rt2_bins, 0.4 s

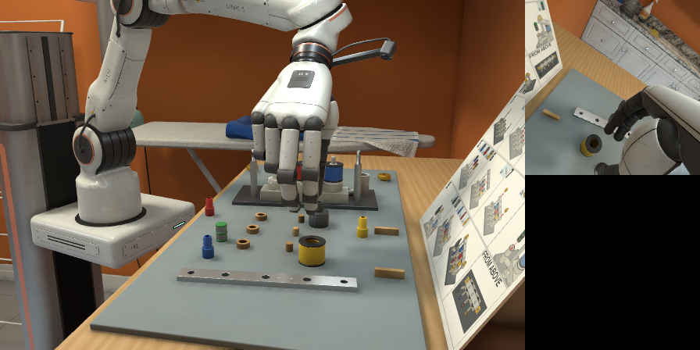R 673 -164 108, 0 1 -100, 17 -99 -1, 49, tips 21 32 176, 34 102 178, 9 102 178, -14 57 94, -31 55 85. Base. Camera 957 -792 320, -48 84 -26, 87 50 -1

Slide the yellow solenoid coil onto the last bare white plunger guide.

0 131 111 125 128 128 128 163 128 128 128 128 128 128 128 128 128 128 128 128 128 128 128 128 128 128
